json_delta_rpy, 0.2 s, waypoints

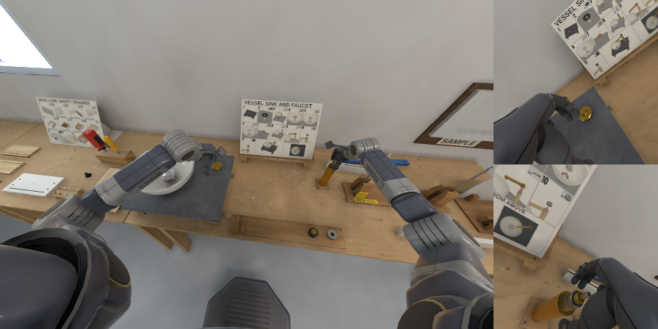R 683 -345 940, 0 0 -100, 98 -20 0, 55, tips 15 12 125, 23 82 125, 6 82 125, -10 40 66, -22 39 60. L 520 211 1034, 0 0 -100, -100 0 0, 69, tips 15 -5 125, 24 -88 126, 6 -88 125, -10 -40 66, -21 -39 60. Base. Camera 112 9 1540, 65 8 -76, 13 -99 0

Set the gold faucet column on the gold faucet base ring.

{"right": {"position": {"x": -0.5, "y": 0.7, "z": -24.5}, "rotation": {"roll": -0.1, "pitch": 0.3, "yaw": 0.5}, "grip": 0.58, "thumb": {"thumb_x": 0.1, "thumb_y": -0.3, "thumb_z": 0.0}, "index": {"index_x": 0.0, "index_y": -0.6, "index_z": -0.1}, "middle": {"middle_x": 0.0, "middle_y": -0.7, "middle_z": 0.0}, "ring": {"ring_x": 0.0, "ring_y": 0.0, "ring_z": -0.7}, "little": {"little_x": 0.6, "little_y": 0.3, "little_z": -0.3}}, "left": {"position": {"x": 0.4, "y": 0.0, "z": -0.2}, "rotation": {"roll": -0.2, "pitch": -0.1, "yaw": 0.2}, "grip": 0.73, "thumb": {"thumb_x": -0.1, "thumb_y": 0.3, "thumb_z": 0.1}, "index": {"index_x": 0.0, "index_y": -0.2, "index_z": 0.0}, "middle": {"middle_x": 0.1, "middle_y": -0.6, "middle_z": 0.2}, "ring": {"ring_x": 0.0, "ring_y": -0.1, "ring_z": 0.1}, "little": {"little_x": 0.2, "little_y": 0.0, "little_z": 0.0}}, "base": {"forward": 0.1, "left": 0.3, "turn_left": 0.0}}
